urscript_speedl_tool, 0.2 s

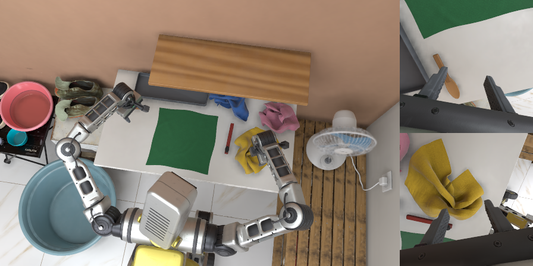R 214 1418 398, 1 100 0, 27 0 -96, 63. L -316 1424 593, 0 100 0, -62 0 -79, 66. Base. Camera 2320, -2 94 33, 100 2 0

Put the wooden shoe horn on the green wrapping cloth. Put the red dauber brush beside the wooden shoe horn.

speedl(in_tool([-0.066, -0.084, 0.004, 0.02, -0.03, -0.65]), a=5) # right
rq_move(120) # right
speedl(in_tool([-0.042, -0.017, 0.036, 0.00, 0.01, -0.34]), a=5) # left
rq_move(102) # left
set_base([0.000, 0.000, 0.00])
